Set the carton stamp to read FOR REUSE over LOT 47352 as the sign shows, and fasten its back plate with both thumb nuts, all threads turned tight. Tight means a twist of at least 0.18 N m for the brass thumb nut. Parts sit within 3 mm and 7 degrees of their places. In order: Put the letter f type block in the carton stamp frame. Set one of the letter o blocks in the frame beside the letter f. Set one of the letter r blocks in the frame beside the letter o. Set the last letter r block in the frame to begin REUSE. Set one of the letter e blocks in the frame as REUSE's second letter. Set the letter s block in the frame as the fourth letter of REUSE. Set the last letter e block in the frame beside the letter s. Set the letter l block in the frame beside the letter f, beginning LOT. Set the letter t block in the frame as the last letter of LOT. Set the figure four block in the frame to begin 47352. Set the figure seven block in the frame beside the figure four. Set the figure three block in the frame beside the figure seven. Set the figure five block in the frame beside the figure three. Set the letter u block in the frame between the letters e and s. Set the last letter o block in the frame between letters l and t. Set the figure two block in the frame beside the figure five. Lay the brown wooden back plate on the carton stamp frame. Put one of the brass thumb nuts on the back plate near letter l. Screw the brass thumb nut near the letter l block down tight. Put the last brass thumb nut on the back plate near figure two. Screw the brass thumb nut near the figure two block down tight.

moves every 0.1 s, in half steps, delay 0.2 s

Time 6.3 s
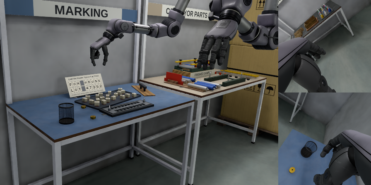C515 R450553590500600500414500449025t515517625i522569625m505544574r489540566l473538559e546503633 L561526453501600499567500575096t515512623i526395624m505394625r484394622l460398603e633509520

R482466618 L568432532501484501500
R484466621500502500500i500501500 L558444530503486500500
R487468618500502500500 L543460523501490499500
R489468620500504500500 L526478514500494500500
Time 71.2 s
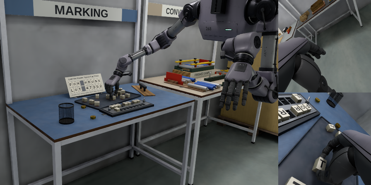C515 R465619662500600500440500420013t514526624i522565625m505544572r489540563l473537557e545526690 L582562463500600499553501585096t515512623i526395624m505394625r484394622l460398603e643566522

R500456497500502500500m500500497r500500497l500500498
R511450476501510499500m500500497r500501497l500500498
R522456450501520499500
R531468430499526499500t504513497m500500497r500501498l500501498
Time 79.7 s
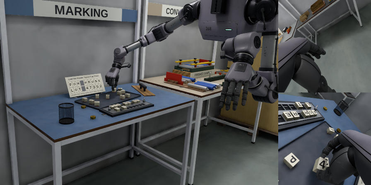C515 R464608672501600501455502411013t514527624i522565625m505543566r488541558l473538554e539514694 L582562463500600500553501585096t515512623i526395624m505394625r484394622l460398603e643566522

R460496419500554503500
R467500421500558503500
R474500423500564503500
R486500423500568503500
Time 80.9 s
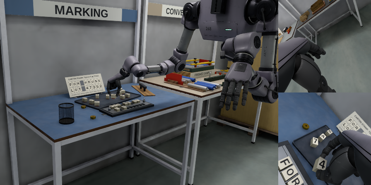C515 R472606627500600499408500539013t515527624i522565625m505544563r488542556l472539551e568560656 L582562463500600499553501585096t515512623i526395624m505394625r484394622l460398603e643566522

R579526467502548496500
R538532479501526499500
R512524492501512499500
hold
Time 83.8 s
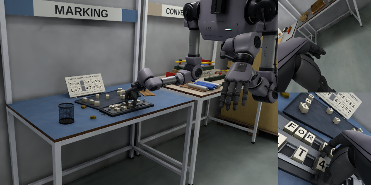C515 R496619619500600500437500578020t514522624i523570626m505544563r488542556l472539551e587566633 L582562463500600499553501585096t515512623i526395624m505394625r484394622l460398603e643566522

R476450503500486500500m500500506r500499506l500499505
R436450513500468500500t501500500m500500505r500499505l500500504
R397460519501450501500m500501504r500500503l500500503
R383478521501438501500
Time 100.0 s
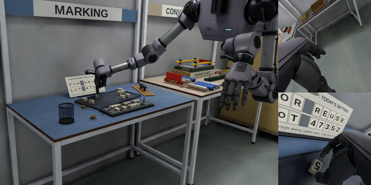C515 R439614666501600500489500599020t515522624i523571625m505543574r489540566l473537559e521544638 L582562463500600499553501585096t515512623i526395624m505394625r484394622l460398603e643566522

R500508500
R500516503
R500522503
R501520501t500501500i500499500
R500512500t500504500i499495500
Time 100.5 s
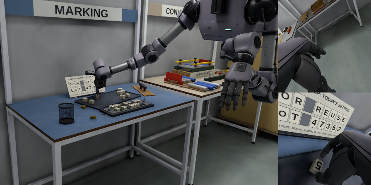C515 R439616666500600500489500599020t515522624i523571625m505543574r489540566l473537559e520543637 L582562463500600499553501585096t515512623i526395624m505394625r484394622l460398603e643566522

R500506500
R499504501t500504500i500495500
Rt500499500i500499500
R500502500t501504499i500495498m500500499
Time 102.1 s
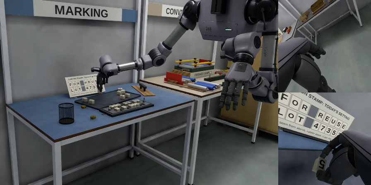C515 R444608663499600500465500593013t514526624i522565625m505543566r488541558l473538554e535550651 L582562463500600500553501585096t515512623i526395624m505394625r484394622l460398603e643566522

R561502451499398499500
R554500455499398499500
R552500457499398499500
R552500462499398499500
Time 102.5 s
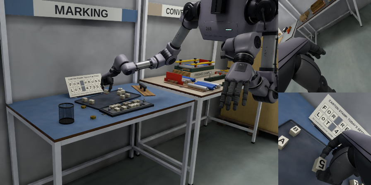C515 R457606654500600501414499551014t515526624i522565625m505544563r488542556l472539551e554549672 L582562463500600500553501585096t515512623i526395624m505394625r484394622l460398603e643566522

R554500467497400500500
R552500471497400500500
R552500474497400500500
R550500478497406500500
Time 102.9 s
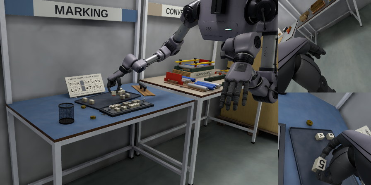C515 R468606645500600501402500479014t515526624i522565625m505544563r488543556l472539551e560534690 L582562463500600500553501585096t515512623i526395624m505394625r484394622l460398603e643566522

R546498482497418500500
R546498485500422500500
R546500487500422500500
R550500489499420499500
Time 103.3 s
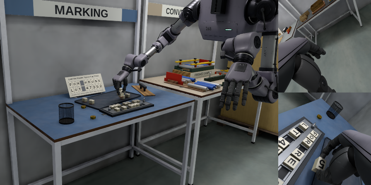C515 R480607640500600501437500422014t515526624i522565625m505544563r488543556l472539551e553518699 L582562463500600500553501585096t515512623i526395624m505394625r484394622l460398603e643566522

R557498485499414499500
R566498482499406499500
R576504479499402499500
R580512475500404500500
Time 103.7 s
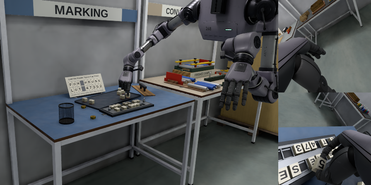C515 R491606637499600501491500400014t515526624i522565625m505544563r488543556l472539551e545510699 L582562463500600499553501585096t515512623i526395624m505394625r484394622l460398603e643566522

R563524480500424500500
R537534487501450499500
R516528493501474499500
hold
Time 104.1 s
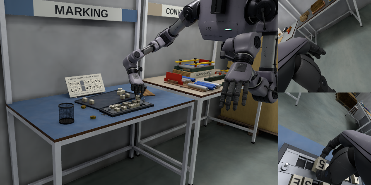C515 R507609632499600499555500416014t515526624i522565625m505544563r488543556l472539551e550525694 L582562463500600499553501585096t515512623i526395624m505394625r484394622l460398603e643566522

hold
hold
hold
R500504497
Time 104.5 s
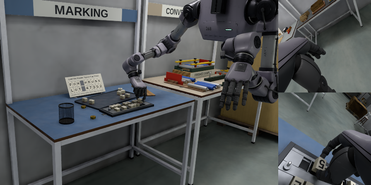C515 R509612632499600500564500423014t515526624i522565625m505544563r488543556l472539551e554533689 L582562463500600499553501585096t515512623i526395624m505394625r484394622l460398603e643566522

R499508499
R500512500
R500512500500498500500
R500512500
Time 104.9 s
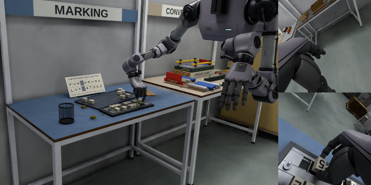C515 R509613631499600500564500423014t515526624i522565625m505544563r488543556l472539551e554534688 L582562463500600499553501585096t515512623i526395624m505394625r484394622l460398603e643566522

R500512500
R500512500
R500510500
R500508500
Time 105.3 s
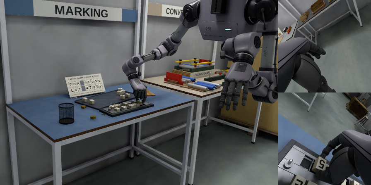C515 R509616631499600499564500423014t515526624i522565625m505544563r488543556l472539551e555537686 L582562463500600499553501585096t515512623i526395624m505394625r484394622l460398603e643566522

R500508500
R499506501
R499504499t501512497i499489497m500501500l500501500
R500504500t501506499i500495499
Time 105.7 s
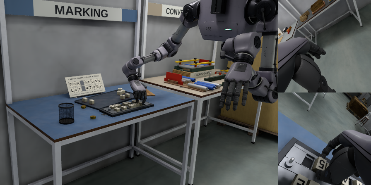C515 R509618631499600500564500424014t515526624i522565625m505544563r488543556l472539551e556539684 L582562463500600499553501585096t515512623i526395624m505394625r484394622l460398603e643566522

Rt501500500i500500499m500499500l500499500
R500502500t500499500i500501500m500499500l500499500
Rt500499500
Rt500499500
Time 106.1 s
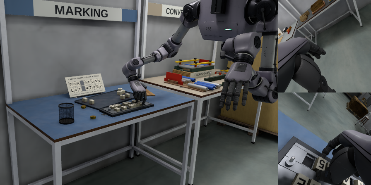C515 R509619631499600500564500423015t515526624i522566625m505545563r488543556l472540551e556540684 L582562463500600499553501585096t515512623i526395624m505394625r484394622l460398603e643566522

Rt500498500i500501500
Rt500497500i500502500
R500490500t500498500
R500474500i500502500m500499505r500499504l500499503
R499454501i500502500m500500506r500499505l500499505
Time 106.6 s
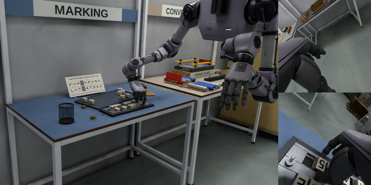C515 R509619631499600500564500423018t515523624i522568625m505544563r488543556l473539551e556540684 L582562463500600499553501585096t515512623i526395624m505394625r484394622l460398603e643566522

R499440501m500500506r500499505
R500444500m500500506r500499505l500499505
R500458500i500501500m500500505r500499505
R501476499l500500503
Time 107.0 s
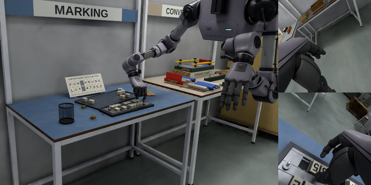C515 R509610631499600500564500424020t514522624i523570625m505544569r488541561l473538555e552531690 L582562463500600499553501585096t515512623i526395624m505394625r484394622l460398603e643566522

Rm500500502
hold
R500500500
hold
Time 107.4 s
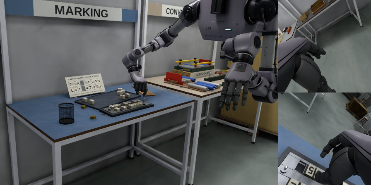C515 R509604631499600500564500423021t514522624i523571625m505544574r489540566l473538559e549523694 L582562463500600499553501585096t515512623i526395624m505394625r484394622l460398603e643566522

B494502493
B482507480
B471513467
B469514465
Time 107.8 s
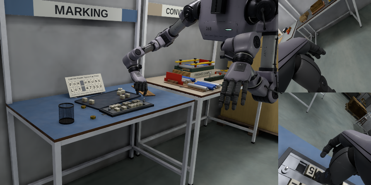C515 R510604633499600500563500423021t514522624i523571625m505543574r489540566l473538559e550523695 L581561463499600499554501584096t515512623i526395624m505394625r484394622l460398603e644566522

B478509476
hold
hold
hold
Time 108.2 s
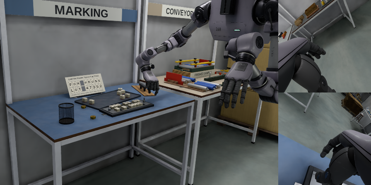C515 R529605644500600500557500418021t514522624i523571625m505543574r489540566l473538559e572523702 L584562469500600499561500579096t515512623i526395624m505394625r484394622l460398603e650566522

hold
hold
hold
hold
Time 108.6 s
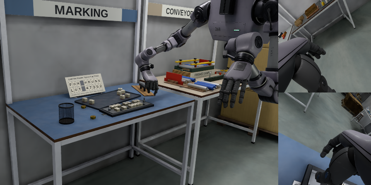C515 R527604643499600500557500418021t514522624i523571625m505543574r489540566l473538559e572523702 L583562469500600499561501579096t515512623i526395624m505394625r484394622l460398603e650566522

R485500516500510500500
R465502536500522500500
R433502557500540500500
R411504566500558500500
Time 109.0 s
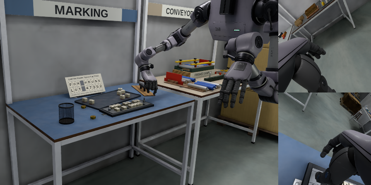C515 R525604645499600500553500415021t514522624i523571625m505543574r489540566l473538559e571522703 L584562469500600499561501579096t515512623i526395624m505394625r484394622l460398603e650566522

R396504570500574500500
R393504570500586500500
R398504573501592501500
R411504578501592501500
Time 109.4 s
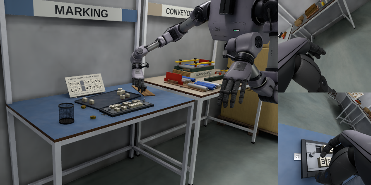C515 R506605659500600500510500400021t514522624i523571625m505543574r489540566l473538559e566514704 L583562469500600500561501579096t515512623i526395624m505394625r484394622l460398603e650566522

R428504584500592503500
R440506588500592503500
R456506590501586501500
R467506591500580500500
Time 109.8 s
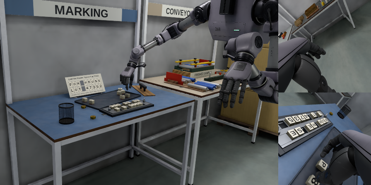C515 R488606676500600500445500417021t514522624i523571625m505543574r489540566l473538559e564510705 L583562469499600500561501579096t515512623i526395624m505394625r484394622l460398603e650566522

R473504597501576501500
R475504608501578501500
R476506610500574503500
R474516607500566503500
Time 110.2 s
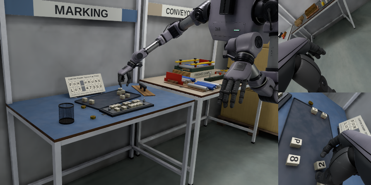C515 R480607697501600500408501462021t514522624i523571625m505543574r489540566l473538559e566508707 L583562469499600500561501579096t515512623i526395624m505394625r484394622l460398603e650566522

R471526592501554501500
R480536554501536501500
R489536524501520501500
R497524506
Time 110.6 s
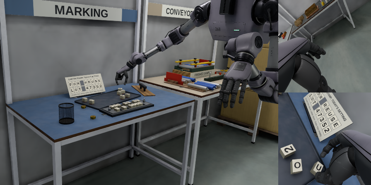C515 R474610717500600499400500505021t514522624i523571625m505543574r489540566l473538559e568519703 L583562469500600499561501579096t515512623i526395624m505394625r484394622l460398603e650566522

R500508500
R500502500501500499500
hold
hold
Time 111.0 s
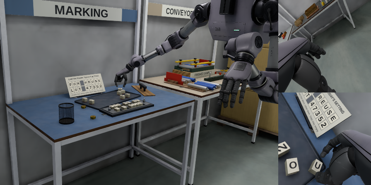C515 R474614719500600500401500511021t514522624i523571625m505543574r489540566l473538559e567526698 L583562469500600499561501579096t515512623i526395624m505394625r484394622l460398603e650566522

hold
R497508500
R496516501
R496520498
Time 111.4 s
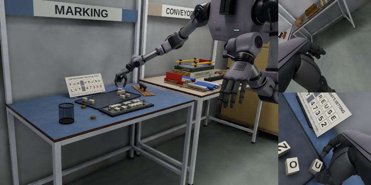C515 R474614719500600500401500511021t514522624i523571625m505543574r489540566l473538559e567526698 L583562469500600499561501579096t515512623i526395624m505394625r484394622l460398603e650566522

R499518499t501501500i500499500
R500514500t501505500i500496500
R501508501
Rt500504500i500496500
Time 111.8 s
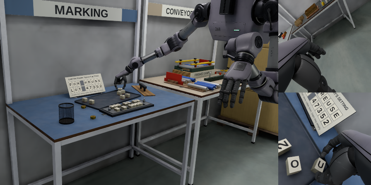C515 R473618719500600500401500511020t515522624i523571625m505543574r489540566l473538559e565530694 L583562469500600499561501579096t515512623i526395624m505394625r484394622l460398603e650566522

R500502500t500503500i500499500
Rt500503499i500496499m500500499
Rt501509498i499491497m500500497r500500497l500500498
Rt501512497i499486496
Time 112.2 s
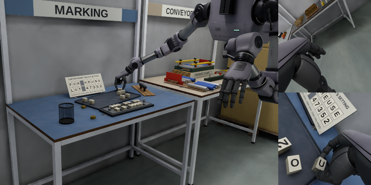C515 R473619719500600500401500511015t515526624i522568626m505543574r489540566l473538559e565531694 L583562469500600500561501579096t515512623i526395624m505394625r484394622l460398603e650566522

Ri499488497m500500497r500500497l500500497
R500496500t502513497i499488497m500500497r500500497
R500478500m500500497l500500498
R500458497500502500500t503513497m500500497r500500497l500500498
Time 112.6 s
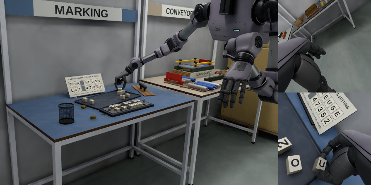C515 R473619719500600500401500511013t514527624i522566625m505543571r489541563l473538557e565531693 L583562469500600499561501579096t515512623i526395624m505394625r484394622l460398603e650566522

R508448476500508500500m500500497r500501497l500500498
R515448448500512500500
R523464419499516501500m500500497r500501497l500501498
R529482396499524501500
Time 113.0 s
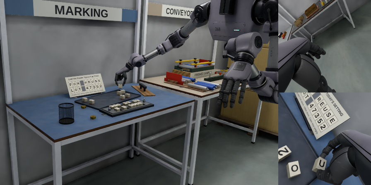C515 R474610716500600501401500515013t514527624i522566625m505544567r488541559l473538554e569524700 L583562469500600500561501579096t515512623i526395624m505394625r484394622l460398603e650566522

R532496388497530500500
R532500385497532500500t503513497i499487496m500501498r500501499l500501498
R531500384500534500500
R532500385500536500500
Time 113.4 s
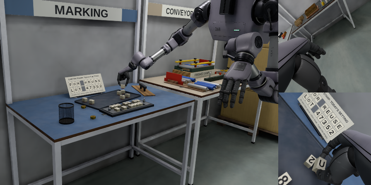C515 R480606694500600500405500532013t514527624i522566625m505544564r488542556l473539553e575521704 L583562469500600499561501579096t515512623i526395624m505394625r484394622l460398603e650566522

R532500382499536499500
R529502388499534499500
R531502386500534500500
R531502386500532500500
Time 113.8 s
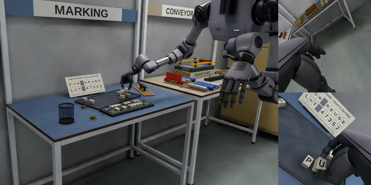C515 R487606670500600500417500556013t514527624i522566625m505545563r488543556l472539551e583541691 L583562469500600499561501579096t515512623i526395624m505394625r484394622l460398603e650566522

R532506388499528499500
R528514398500522497500
R523522422501516499500
R513532455500510500500
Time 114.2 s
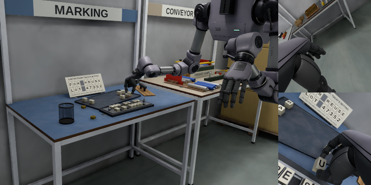C515 R494607646500600500431500573013t514527624i522566625m505545563r488543556l472539551e588561661 L583562469500600499561501579096t515512623i526395624m505394625r484394622l460398603e650566522

R505528485
Rt504513496l500501500
R500502500
hold
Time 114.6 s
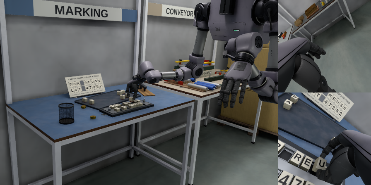C515 R497612637500600500436500577013t514527624i522566625m505545563r488543556l472539551e591565645 L583562469500600499561501579096t515512623i526395624m505394625r484394622l460398603e650566522

hold
R501502501
R501508501
R500512500500498500500
R500512500
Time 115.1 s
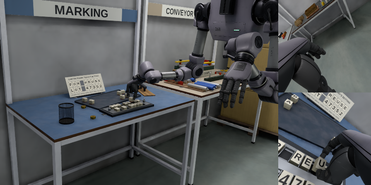C515 R497612637500600500436500577013t515527624i522566625m505545563r488543556l472540551e591565645 L583562469500600499561501579096t515512623i526395624m505394625r484394622l460398603e650566522

R500510500
R500512500
R500512500
R500512500
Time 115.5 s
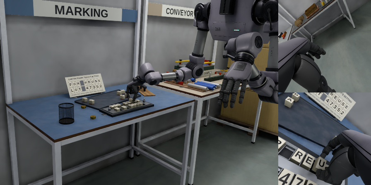C515 R497615637500600500435500576013t515527624i522566625m505545563r488543556l472540551e591565645 L583562469500600499561501579096t515512623i526395624m505394625r484394622l460398603e650566522

R500510500
R500508500
R500506500
R500504500t502512497i499488496
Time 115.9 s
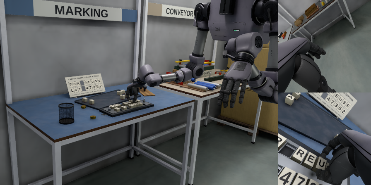C515 R497617637500600500435500576013t515527624i522566625m505545563r488543556l472540551e591565644 L583562469500600499561501579096t515512623i526395624m505394625r484394622l460398603e650566522

R500504500t501506499i499494499
Rt501500500i500500501
Rt500499500i500501500
hold
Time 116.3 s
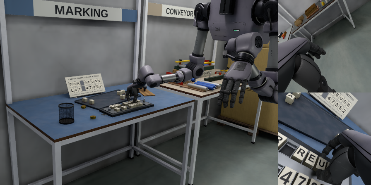C515 R497618637500600500435500576013t515527624i522566625m505545563r488543556l472540551e591565644 L583562469500600499561501579096t515512623i526395624m505394625r484394622l460398603e650566522

Rt500499500i500500499
Rt500499500i500501500
Rt500498500i500502500
hold
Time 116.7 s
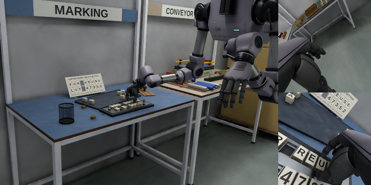C515 R497618637500600500435500576016t515525624i522568625m505545563r488543556l472540551e591565644 L583562469500600499561501579096t515512623i526395624m505394625r484394622l460398603e650566522

Rt500498500m500499503r500499503l500499502
R500486503500498500500i500501500m500499507r500499505l500499504
R498464504500494500500i500501500m500499508r500499505l500499504
R492452529500472500500t500499500m500500506r500499506l500499505
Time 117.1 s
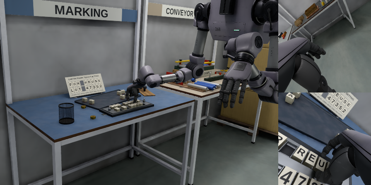C515 R497618637500600500435500576019t515523624i523570625m505544563r488542556l472540551e591565644 L583562469500600499561501579096t515512623i526395624m505394625r484394622l460398603e650566522

R482456566500442500500i500501500m500500504r500499505l500499504
R478468594501416499500m500500503r500499504l500499504
R475480600500402500500
R475490597500400500500
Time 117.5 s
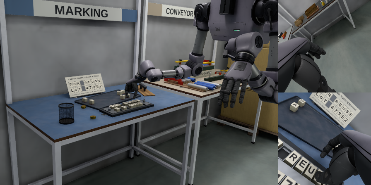C515 R495610644500600500421500561020t515522624i523571625m505543572r489541564l473538557e592562658 L583561468500600499561501579096t515512623i526395624m505394625r484394622l460398603e650566522

R474496598499402499500
R476498588497420500500
R478496576497442500500
R482498566499460501500
